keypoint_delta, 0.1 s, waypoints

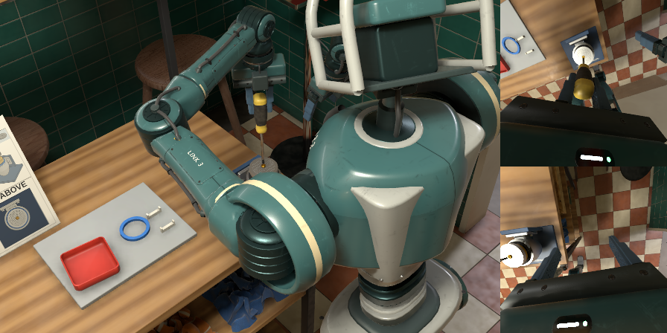R 129 978 1238, -20 96 19, 70 0 72, 90. L -20 858 1094, 0 100 1, 100 -1 10, 29. Base. Camera 1172, -3 69 72, 100 5 0

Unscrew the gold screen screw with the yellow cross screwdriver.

R500500501500499498500500498 L500507500471500498529500503 B501499500
